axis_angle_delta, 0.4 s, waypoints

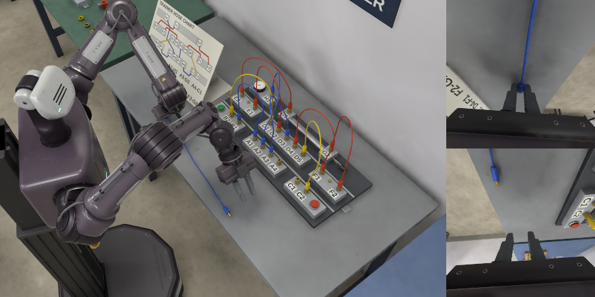R 528 -165 137, 20 -56 -81, 94 34 0, 26. L 359 322 25, -16 49 -86, -95 -31 1, 12. Base. Camera 302 -838 1333, 14 58 -80, 96 -28 -4

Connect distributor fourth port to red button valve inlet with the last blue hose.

right position: -6.1 4.1 -8.2; rotation: -0.91 -0.39 0.12 6.0
left position: 0.0 0.0 0.0; gripper: 0.0
base: 0.0 0.0 0.0
